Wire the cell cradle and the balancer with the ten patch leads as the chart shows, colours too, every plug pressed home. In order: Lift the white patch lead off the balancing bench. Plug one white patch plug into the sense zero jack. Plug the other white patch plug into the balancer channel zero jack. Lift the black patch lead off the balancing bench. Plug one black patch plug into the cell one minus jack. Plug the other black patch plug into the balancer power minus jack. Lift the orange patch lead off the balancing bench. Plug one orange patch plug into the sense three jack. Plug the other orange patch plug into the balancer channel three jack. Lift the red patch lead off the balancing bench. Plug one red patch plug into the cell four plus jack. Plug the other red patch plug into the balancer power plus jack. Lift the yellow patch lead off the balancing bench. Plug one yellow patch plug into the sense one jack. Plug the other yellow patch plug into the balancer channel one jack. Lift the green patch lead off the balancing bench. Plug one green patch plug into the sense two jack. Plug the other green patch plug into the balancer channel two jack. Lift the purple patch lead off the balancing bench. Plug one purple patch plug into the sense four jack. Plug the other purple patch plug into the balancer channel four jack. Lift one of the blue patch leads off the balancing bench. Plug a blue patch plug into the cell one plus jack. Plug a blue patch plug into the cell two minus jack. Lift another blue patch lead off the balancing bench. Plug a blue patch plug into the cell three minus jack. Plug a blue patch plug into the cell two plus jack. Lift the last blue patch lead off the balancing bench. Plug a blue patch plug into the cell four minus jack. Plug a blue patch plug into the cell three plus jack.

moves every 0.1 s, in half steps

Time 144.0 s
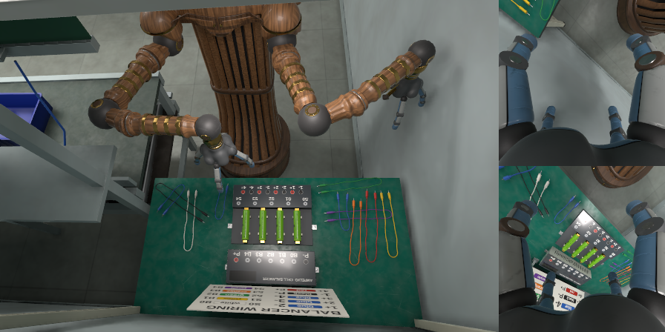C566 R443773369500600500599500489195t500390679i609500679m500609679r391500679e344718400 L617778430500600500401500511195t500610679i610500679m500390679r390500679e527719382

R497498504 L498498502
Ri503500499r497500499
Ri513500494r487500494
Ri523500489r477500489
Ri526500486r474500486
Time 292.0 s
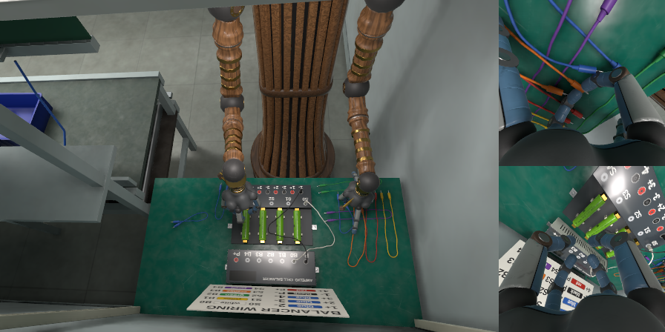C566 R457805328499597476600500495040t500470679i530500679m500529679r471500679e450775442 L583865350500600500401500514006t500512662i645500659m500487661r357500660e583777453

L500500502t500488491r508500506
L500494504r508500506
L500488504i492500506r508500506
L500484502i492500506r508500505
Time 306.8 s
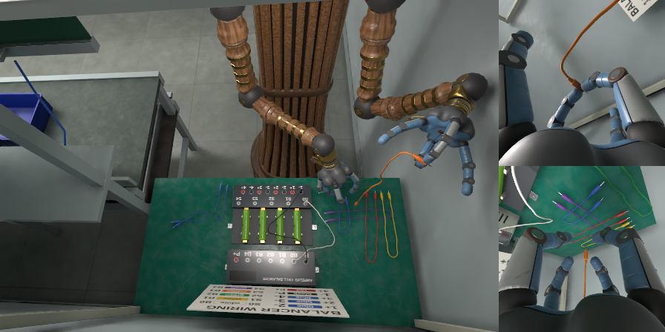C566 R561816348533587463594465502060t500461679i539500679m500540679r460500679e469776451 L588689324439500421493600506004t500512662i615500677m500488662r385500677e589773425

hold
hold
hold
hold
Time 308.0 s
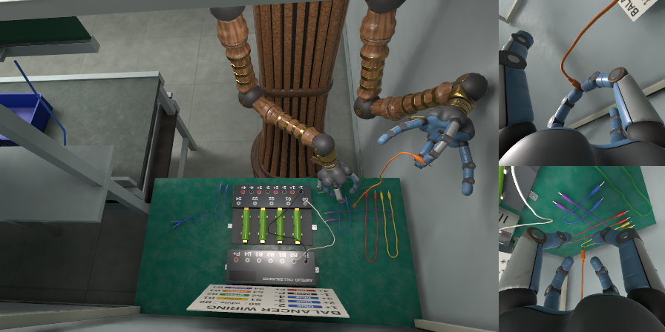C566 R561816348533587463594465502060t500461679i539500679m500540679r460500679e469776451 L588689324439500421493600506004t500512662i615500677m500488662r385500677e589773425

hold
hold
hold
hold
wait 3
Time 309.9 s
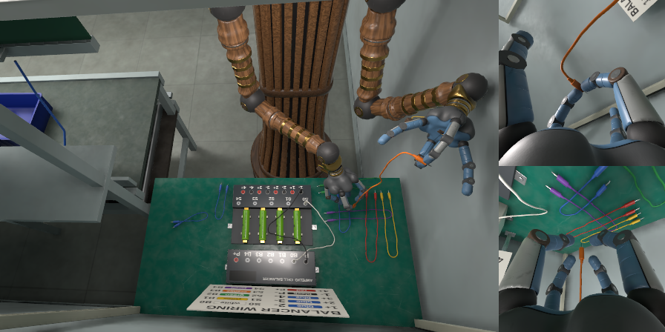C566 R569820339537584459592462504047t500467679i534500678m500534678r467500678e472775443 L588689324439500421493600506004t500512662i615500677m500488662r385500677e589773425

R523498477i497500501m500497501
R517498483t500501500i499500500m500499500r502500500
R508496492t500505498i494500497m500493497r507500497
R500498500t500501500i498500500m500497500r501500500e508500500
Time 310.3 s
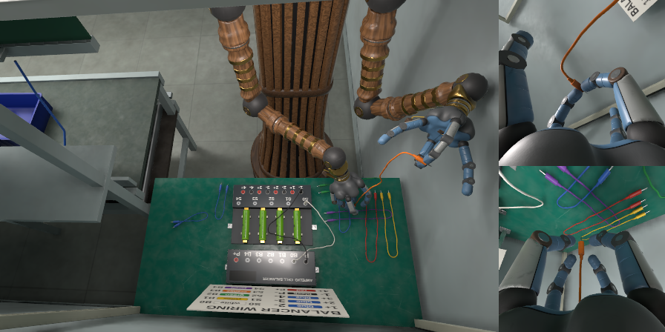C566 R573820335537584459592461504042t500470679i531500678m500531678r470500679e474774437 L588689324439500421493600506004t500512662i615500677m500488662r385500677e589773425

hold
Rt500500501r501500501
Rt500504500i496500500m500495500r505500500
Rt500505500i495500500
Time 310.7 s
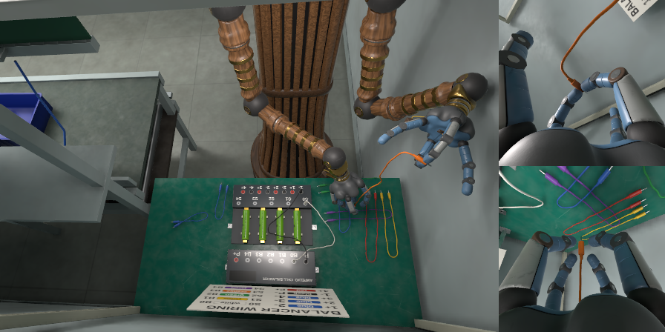C566 R573820335537583459592461504037t500472679i529500679m500529679r473500679e475774438 L588689324439500421493600506004t500512662i615500677m500488662r385500677e589773425

Rt500505500i495500500m500494500r506500500
Rt500504500i495500500m500495500r505500500
Rt500505500i495500500m500495500r505500500
Rt500505500i495500500m500494500r506500500
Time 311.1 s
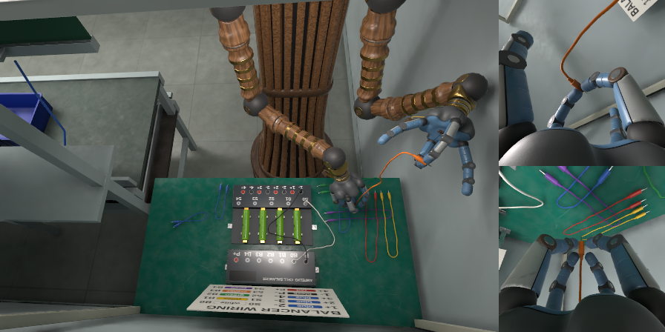C566 R573820335537583459592461504024t500478679i523500679m500522679r479500679e475774438 L588689324439500421493600506004t500512662i615500677m500488662r385500677e589773425

Rt500505500i495500500m500494500r506500500
Rt500505500i494500500m500494500r506500500
Rt500505500i494500500m500494500r506500500
Rt500505500i494500499m500494499r506500499
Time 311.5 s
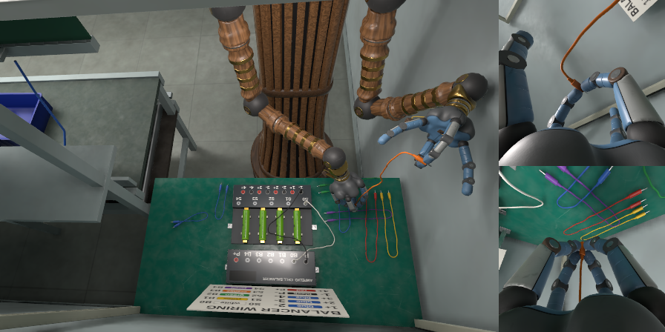C566 R573820335537583459592461504012t500485679i517500680m500516680r485500680e475774438 L588689324439500421493600506004t500512662i615500677m500488662r385500677e589773425

Rt500501500i494500499m500496499r507500499
Rt500503498i494500497m500494497r506500497
Rt500508495i488500493m500488493r512500493
Rt500512492i482500488m500482489r517500488
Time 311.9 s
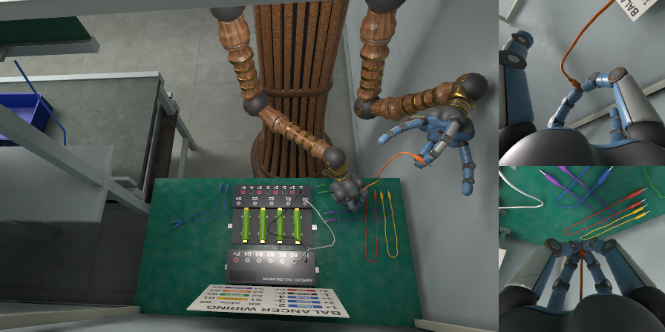C566 R573820335537583459592461504008t500486679i515500680m500514679r488500680e475774438 L588689324439500421493600506004t500512662i615500677m500488662r385500677e589773425

Rt500512493i481500488m500482489r518500488
Rr517500489
hold
Ri482499489
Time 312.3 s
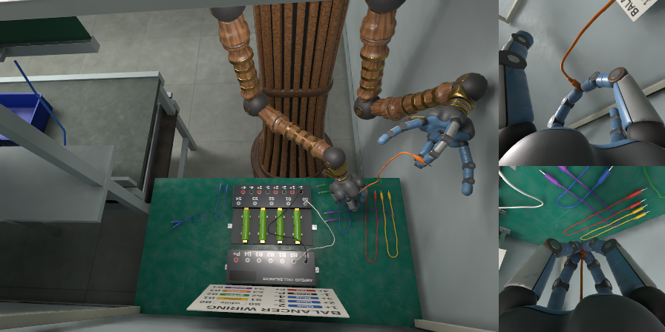C566 R573820335537583459592461504006t500487678i515500679m500513678r489500678e475774438 L588689324439500421493600506004t500512662i615500677m500488662r385500677e589773425

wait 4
R496498502
hold
hold
hold
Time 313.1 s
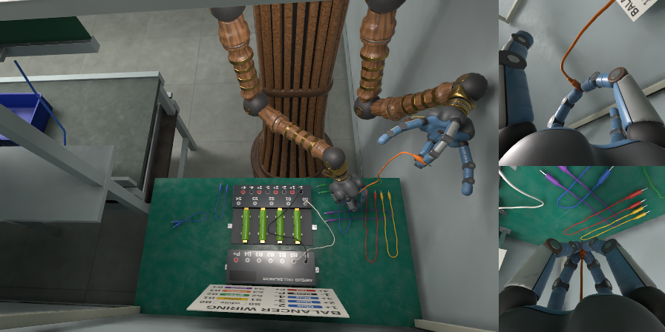C566 R573820335537583459592461504006t500487678i515500679m500513678r489500678e475774438 L588689324439500421493600506004t500512662i615500677m500488662r385500677e589773425

R498486502
R498476502t500515491i477499485m499478486r521500486
R498482502t500516490i475499484m499477485r523500485
hold
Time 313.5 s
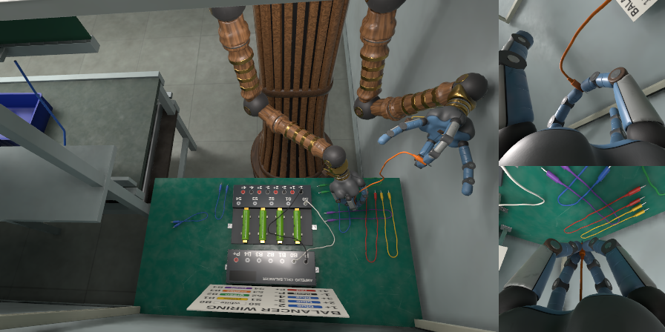C566 R573817335537583459592461504006t500487678i515500679m500512678r489500678e475774438 L588689324439500421493600506004t500512662i615500677m500488662r385500677e589773425

R498498502m500477485
hold
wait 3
R476498505502504500500 L480514497504504500500
R452498508504508502500 L461532490508508502500
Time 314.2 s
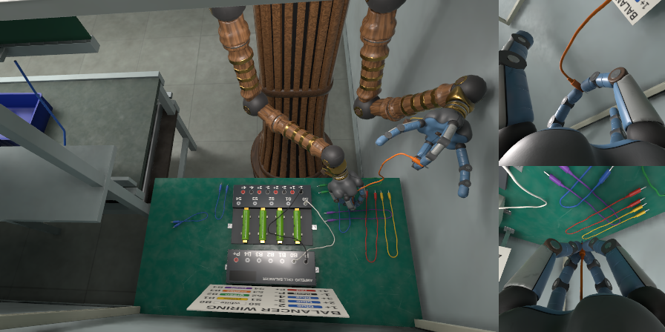C566 R569817335536584459592462502006t500487678i515500679m500512678r489500678e475774439 L586692323437502422493599508004t500512662i615500677m500488662r385500677e589773426

R429498513506512504500 L443548485512512501500
R411496514508514504500 L431562481514514499500
R403496516510516504500 L427568479516516501500
R401498515510516506500 L425570481516518501500
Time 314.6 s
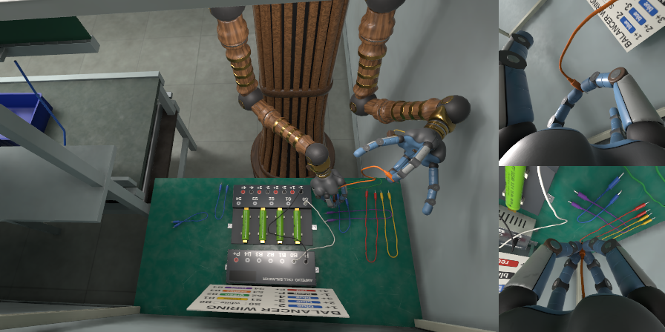C566 R550816338529587461593464489006t500487678i515500679m500512678r489500678e470776447 L570707319428509431493598520004t500512662i615500677m500488662r385500677e586774431

R401498514510516506500 L425570481516518501500
R401498514510516506500 L425570483518518501500
R401498516510518506500 L425570485518518499500
R401498516510518506500i475498483m500478486 L423570485518520499500
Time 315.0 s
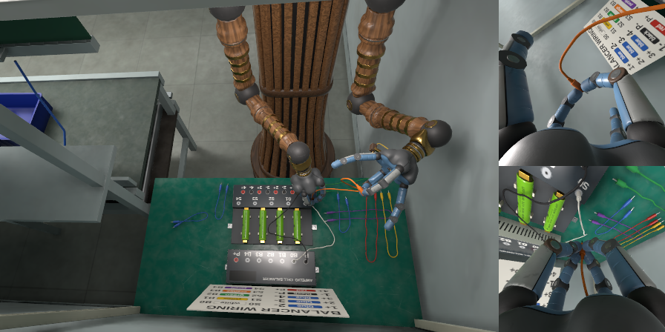C566 R528816342522591465592468475006t500487678i515500679m500512678r489500678e466777456 L553723315419516444496594533004t500511662i615500677m500488662r385500677e584775433

R399498515510516506500 L423570487520520501500
R399498515510516506500 L423570489520520501500
R399498515510518506500 L423570489520520501500
R401498516510518506500 L424570491520520501500
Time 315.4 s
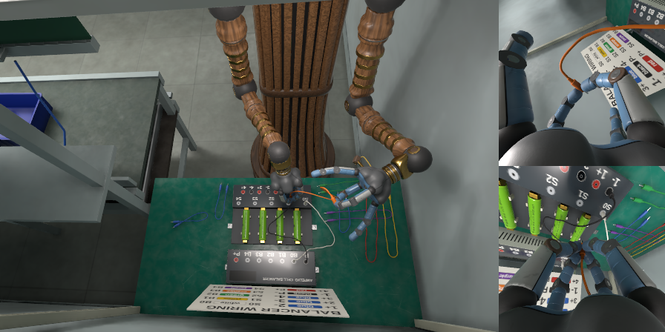C566 R505816345515594469588474461006t500487678i515500679m500512678r489500678e463777462 L536740312411522461501588547004t500511662i615500677m500488662r385500677e581774430

R401496514510516506500i476500484m500476484r524500484 L426570491520522499500
R399498515510516506500 L426572493522522499500
R401498514510516506500 L426572493524522501500
R403500514510516506500 L424570493524524501500
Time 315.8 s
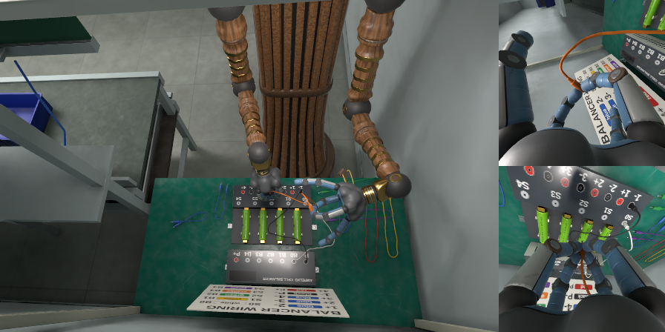C566 R483816349508596475584480449006t500487678i515500679m500512678r489500678e462777465 L519757311405526482510579561004t500511662i615500677m500488662r385500677e578772423

R407512514510516506500 L426570493524526501500
R416528512510514506500 L428568495524526501500
R440548511506510504500 L432566495524526499500
R466564508504506504500 L434562495524526499500
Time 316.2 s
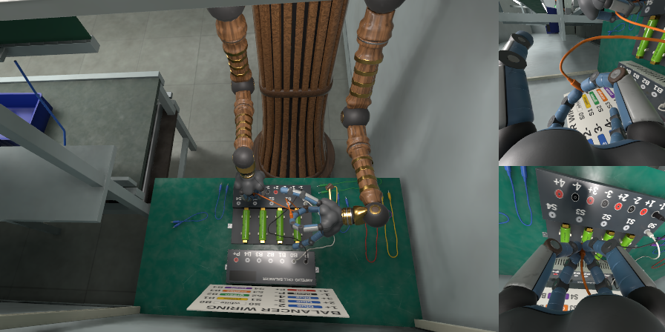C566 R466824351504598481579485441006t500487678i515500679m500512678r489500678e461777467 L502772310404526508523566571004t500511662i615500677m500488662r385500677e574767411

R484572505502504502500 L440556493524526501500
R496572502 L448550492524524501500
R502564502 L460540496518520499500
R502548502 L472528497512514497500
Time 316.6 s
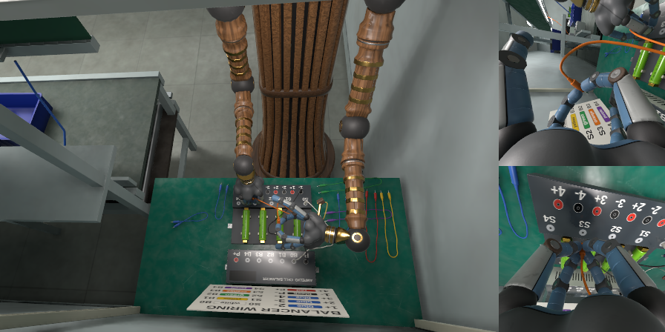C566 R465840351503598482579486440006t500487678i515500679m500512678r489500678e461777468 L491783309406521529535555576004t500511662i615500677m500488662r385500677e569758394

R502526504 L486512501506506498500
Lt500488490m500517487
hold
L502498502500500498500
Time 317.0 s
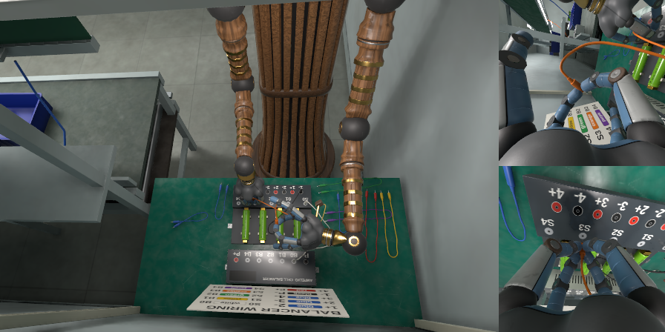C566 R465842351503598481579486440006t500487678i515500679m500512678r489500678e461777469 L490784309407521530537553576004t500511662i615500677m500488662r385500677e568756391

hold
hold
L500498502
hold
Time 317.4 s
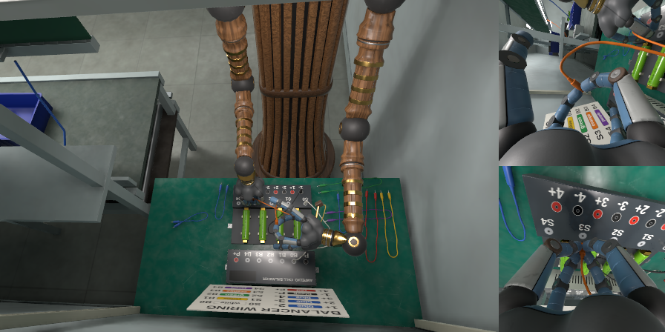C566 R465842351503598481579486440006t500487678i515500679m500512678r489500678e461777469 L490784309407521531537553576004t500511662i615500677m500488662r385500677e568755391

R502498502
R504498502 L502496504
hold
hold
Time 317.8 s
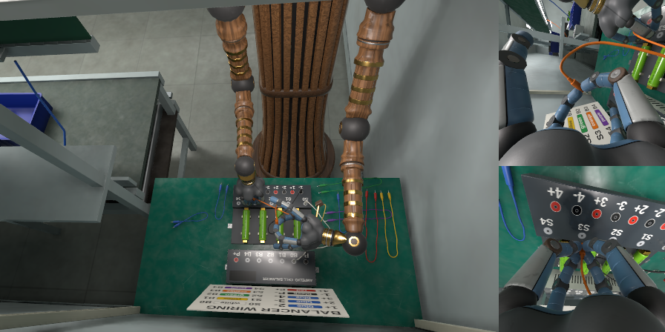C566 R466842351503598481579486440006t500487678i515500679m500512678r489500678e461777469 L490784309407521531537553576004t500511662i615500677m500488662r385500677e568755391

hold
hold
hold
R500508502
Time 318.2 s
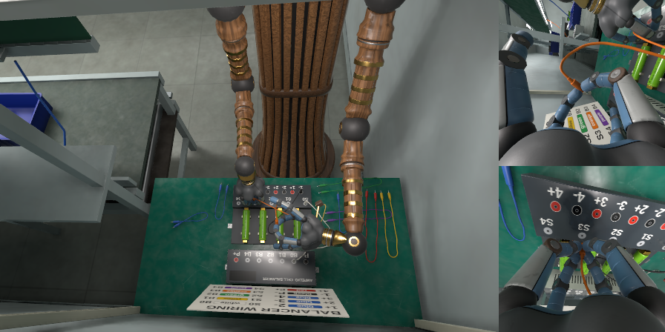C566 R466842351503598481579486440006t500487678i515500679m500512678r489500678e461777469 L490784309407521531537553576004t500511662i615500677m500488662r385500677e568755391

R500518500500500502500
R500518500
R500514500
R500512502
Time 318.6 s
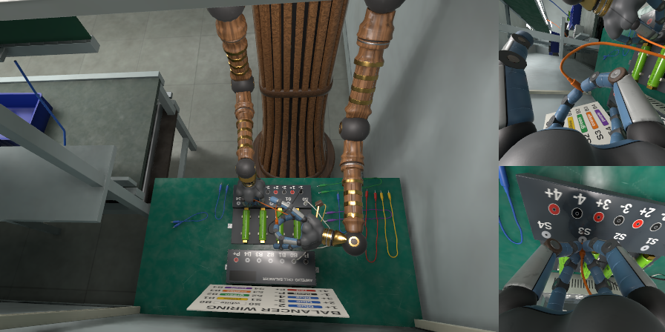C566 R465846351502598481579487440006t500487678i515500679m500512678r489500678e461777469 L490784309407521531537553576004t500511662i615500677m500488662r385500677e568755391

R500508502
R502506502
R502506502
hold
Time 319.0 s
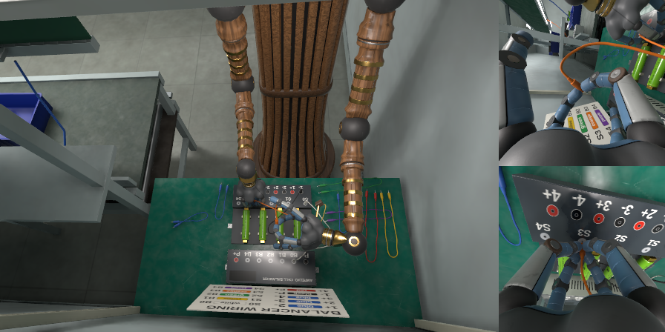C566 R466848351502598481579487440006t500487678i515500679m500512678r489500678e461777469 L490784309407521531537553576004t500511662i615500677m500488662r385500677e568755391

hold
hold
R500506502t500518488i472500481m500473481r527500480
R500512502t500521486i469500478m500470478r530500477
R500514502i468500477m500469477r531500477
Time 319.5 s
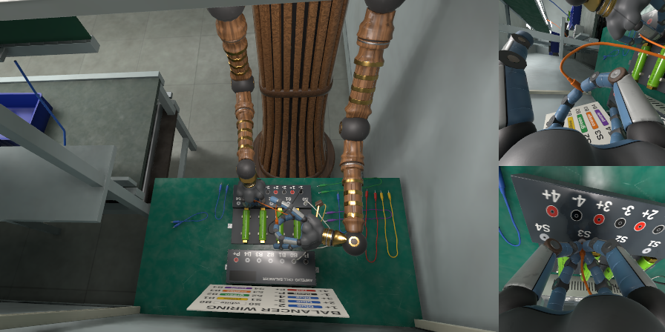C566 R466849351502598481579487440005t500487678i514501678m500512678r489500678e461777469 L490784309407521531537553576004t500511662i615500677m500488662r385500677e568755391

R500512500
R500516502
R500518502
hold
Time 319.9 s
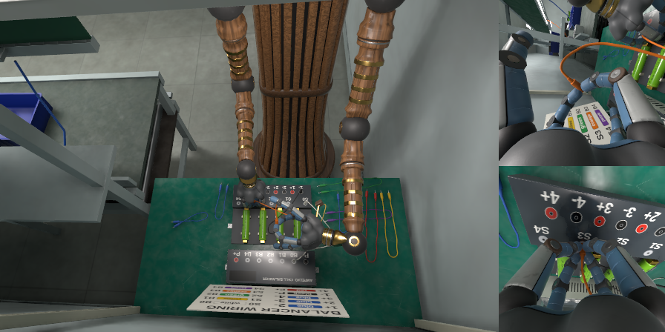C566 R466851351502598481579487440005t500487678i514501678m500512678r490500678e461777469 L490784309407521531537553576004t500511662i615500677m500488662r385500677e568755391

hold
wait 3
Ri469499478m500470478
Rt500513491i478499485m500479485r520500485
Rt500498498i497499495m500499496r500500496
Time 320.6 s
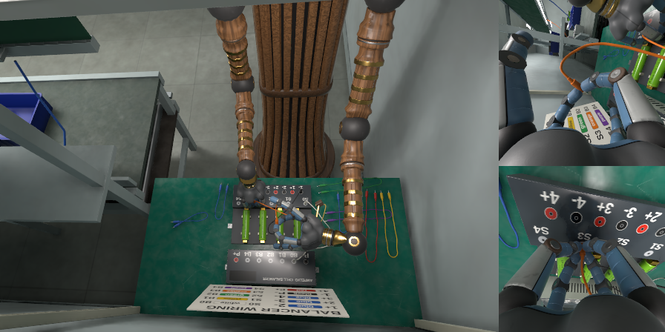C566 R466851351502598481579486440006t500487677i515500678m500512677r489499677e461777469 L490784309407521531537553576004t500511662i615500677m500488662r385500677e568755391

Rt500487501i510499500m500513501r486501501
Rt500486502i513500501m500515502r483501502
Rt500487502i514500503m500516503r483501503
Rt500488504i511500503m500507502r493500502
